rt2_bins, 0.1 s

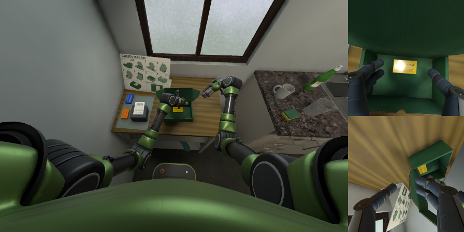R 673 -199 170, 5 62 -78, -94 29 16, 39, tips 0 -28 146, 12 28 146, -12 28 146. L 595 -8 110, 43 3 -90, 6 -100 0, 93, tips 0 56 145, 12 -54 147, -12 -54 147. Base. Camera 98 2 864, 47 2 -88, 4 -100 0

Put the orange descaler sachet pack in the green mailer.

0 128 128 128 128 128 128 176 128 128 128 128 128 128 128 128 128 128 128 128 128 128 128 67 128 128 128 128 128 128 128 128 128 128 128 128
